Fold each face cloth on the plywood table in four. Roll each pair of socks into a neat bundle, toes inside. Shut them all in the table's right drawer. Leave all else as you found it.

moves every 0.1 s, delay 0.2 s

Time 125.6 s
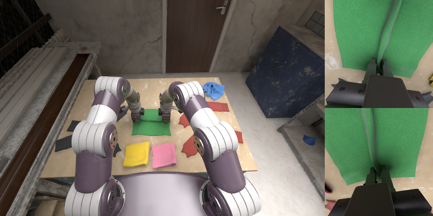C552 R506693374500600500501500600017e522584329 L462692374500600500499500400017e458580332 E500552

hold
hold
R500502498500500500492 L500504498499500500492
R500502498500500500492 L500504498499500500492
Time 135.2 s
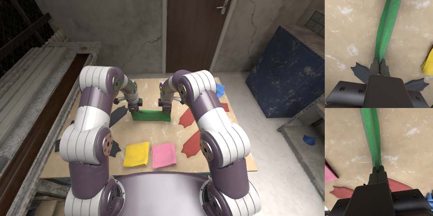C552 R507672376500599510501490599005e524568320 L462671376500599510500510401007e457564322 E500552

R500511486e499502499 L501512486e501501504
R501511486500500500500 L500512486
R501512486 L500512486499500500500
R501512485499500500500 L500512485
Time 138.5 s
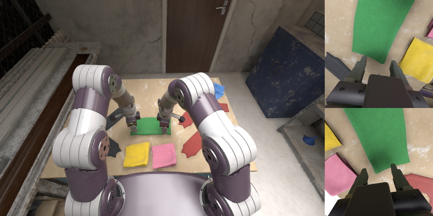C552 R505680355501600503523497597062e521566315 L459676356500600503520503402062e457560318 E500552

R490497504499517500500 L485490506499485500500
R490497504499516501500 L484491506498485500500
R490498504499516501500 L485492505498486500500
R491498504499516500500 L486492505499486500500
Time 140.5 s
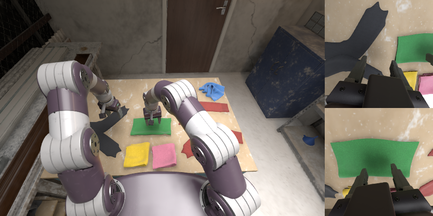C552 R486681363500600500599500515062e512575319 L432662365501600507598500482062e442555314 E500552

R497502501501508500500 L496498500501491500500
R500501499500504500500 L498499499501495500500
L500499499
hold
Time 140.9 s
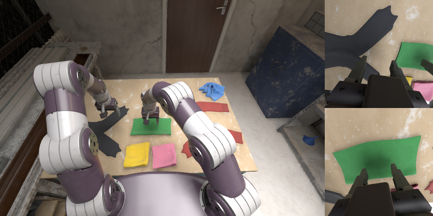C552 R484682364500600500600500500062e511577319 L429662365501600509600500499062e440555313 E500552

hold
hold
R499503499 Le501504498
R498507499
R498511498
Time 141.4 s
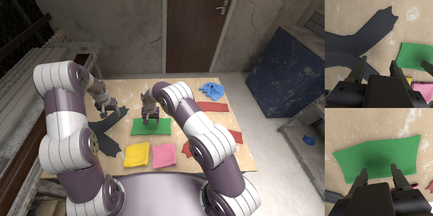C552 R484682364500600499600500500062e511577319 L429662366500600509600500500062e440554313 E500552

R498512498
R499514498
R500513498
R501511499
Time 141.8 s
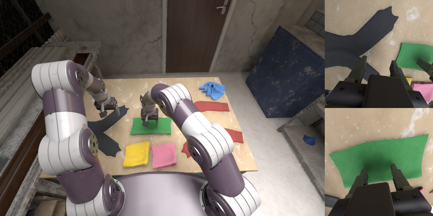C552 R483686364500600499600500500062e510580320 L429660366500600509600500500062e440554312 E500552

R501509499
R501507499
R501504499
R501502499
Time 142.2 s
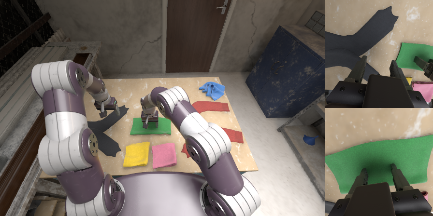C552 R483691364500600499600500500062e509584321 L429660366500600509600500500062e440554312 E500552

R501502499
hold
hold
R501502499500500500490
R501502499500500500490
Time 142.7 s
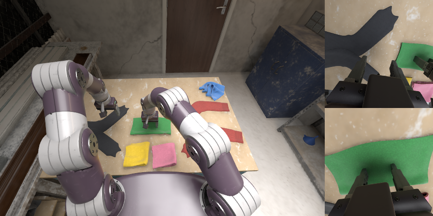C552 R483691364500600499600500500062e509585322 L429660366500600509600500500062e440554313 E500552

R501502499500500500494
hold
hold
hold
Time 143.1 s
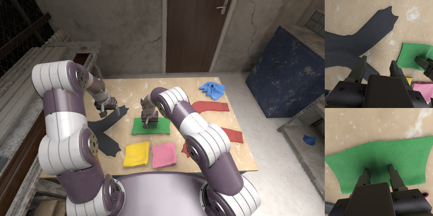C552 R483691364500600500600500500046e509585322 L429660366500600509600500500062e440554313 E500552

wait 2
R502502498500500500490
R502502498500500500490
R501502498500500500495
hold
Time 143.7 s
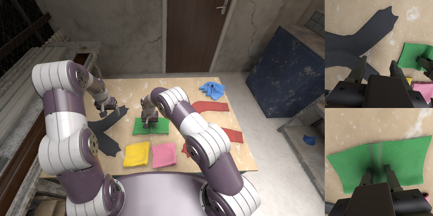C552 R483691364500600500600500500036e509584322 L429660366500600509600500500062e440554313 E500552

hold
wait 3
R502502498500500500490
R502502498500500500490
R501502498500500500490
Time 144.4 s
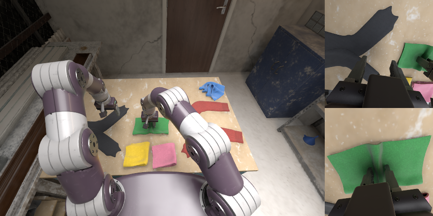C552 R483691364500600500600500500032e509584321 L429660366500600509600500500062e440554313 E500552

R501502499500500500490
R501502499500500500490
R502502498499500500493
R502502498499500500494
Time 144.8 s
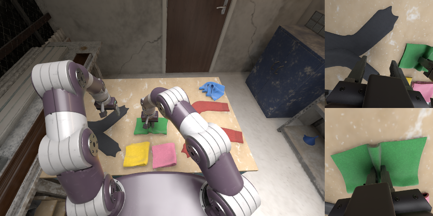C552 R483691364500600500600500500013e509584321 L429660366500600509600500500062e440554313 E500552

R501503498500500500494
R501503498500500500495
R501502498500500500495
hold
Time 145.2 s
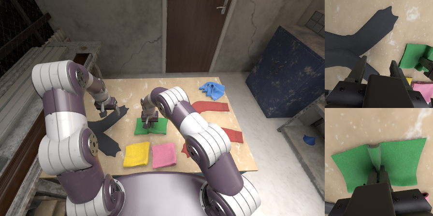C552 R483691364500600500600500500010e509584321 L429660366500600509600500500062e440554313 E500552

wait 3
R501498498
R501492498
R501484499
R501476499
R502473498
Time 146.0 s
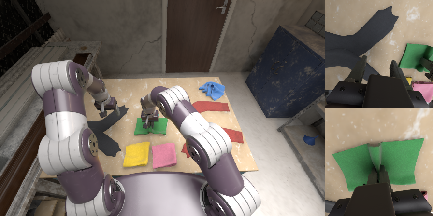C552 R483689363500600500600500500010e509583321 L429660366500600509600500500062e440554312 E500552

R502472498
R504469498
R507466497
R510467494
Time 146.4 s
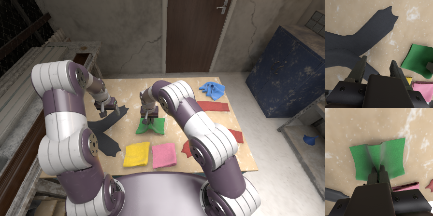C552 R483677363500600500600500500010e511575318 L429660366500600509600500500062e440554312 E500552

R512470493
R514477492
R515485492499500501500
R518491490499501503500
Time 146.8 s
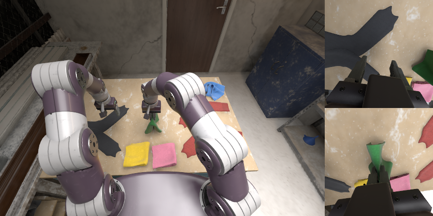C552 R487664361500600501600500500010e515565314 L429660366500600509600500500062e440554312 E500552

R522494489500501504500
R527495486500500505500
R530496484500500505500
R534496482500500504500
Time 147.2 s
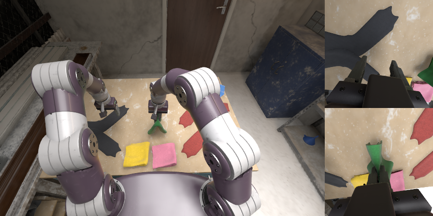C552 R496660357495600500600505499010e521558310 L429660366500600509600500500062e440554312 E500552

R537496481499500504500
R540497480499500505500
R542497479500500505500
R542497479500500504500
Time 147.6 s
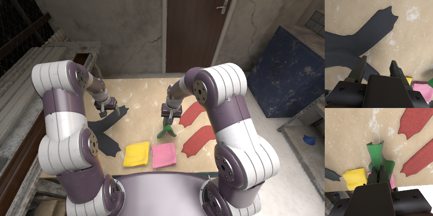C552 R510659350488599500599512499009e531551305 L429660366500600509600500500062e440554313 E500552

R541498478499500504500
R541498479499500504500
R540498479500500504500
R537499480500500504500
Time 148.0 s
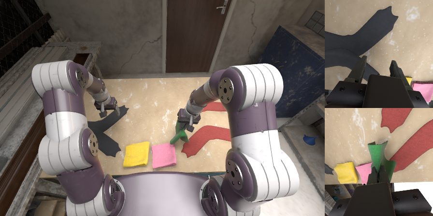C552 R528658341480598500598520500009e542546299 L429660366500600509600500500062e440554313 E500552

R535499481499500505500
R532500481499500506500
R531501481500500507500
R530502479499500508500
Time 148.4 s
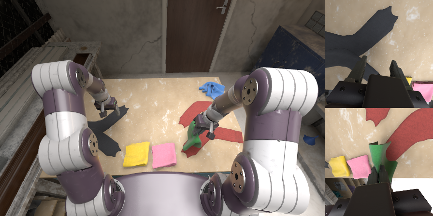C552 R544657332473596500596527499009e552545293 L429660366500600509600500500062e440554313 E500552

R529503479499500508500
R528505481500500508500
R527506482500500508500
R526506485499500508500
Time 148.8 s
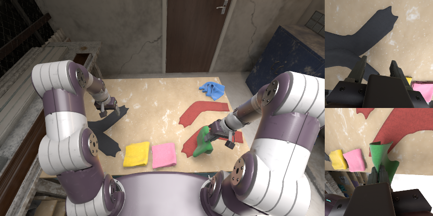C552 R557659324462592501592538499009e561546291 L429660366500600509600500500062e440554313 E500552

R524507488499499508500
R521510492500499507500 L500499499
R519512495500500506500
R517513497500500506500
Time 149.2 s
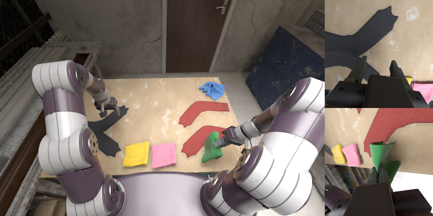C552 R568662318451587500587549500009e573551291 L429660366500600509600500500062e440554313 E500552

R516512498500500506500
R517509498
R518506499
R518503499e515505504 Le500501500
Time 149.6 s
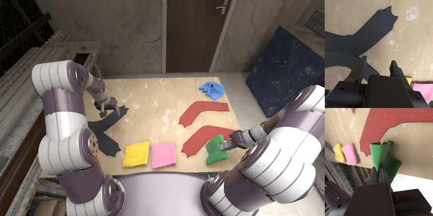C552 R576668317443582500582557500009e583558294 L429660366500600509600500500062e440554313 E500552

R519502499
R519502499500500499500
R518504500
R517506500500500499500
